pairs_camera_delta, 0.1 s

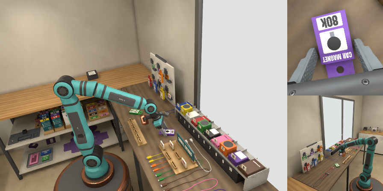R 153 250 1468, 50 79 35, -19 50 -85, 66. Camera 1759, -11 -87 -48

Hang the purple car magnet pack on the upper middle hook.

position x=+0 y=+0 z=+0 grip=-4
